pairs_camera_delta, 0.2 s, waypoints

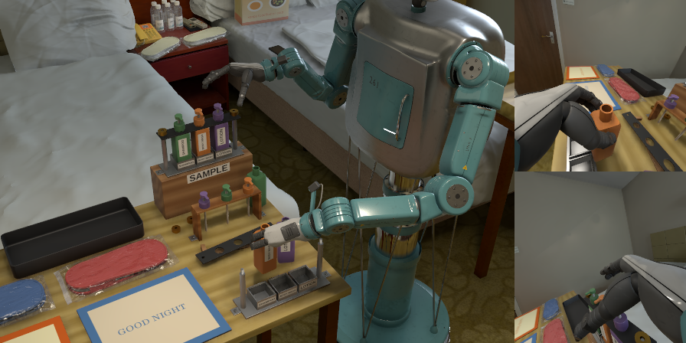R -96 -223 1836, -55 77 -32, -83 -50 23, 96, tips 15 -12 123, 21 106 124, 4 106 125. L 20 167 1632, -36 25 90, 86 -30 43, 41, tips 15 -18 124, 23 -74 125, 7 -74 125. Base. Camera 1220, -1 -83 -56

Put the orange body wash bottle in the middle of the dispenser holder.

R: position x=+0 y=+0 z=+0 rotation rx=+0.0 ry=+0.0 rz=+0.0 | L: position x=+37 y=+13 z=-19 rotation rx=-0.1 ry=+0.8 rz=+0.5 grip=-15 thumb thumb_x=+2 thumb_y=-19 thumb_z=-4 index index_x=-1 index_y=+11 index_z=-2 middle middle_x=-1 middle_y=+9 middle_z=-3
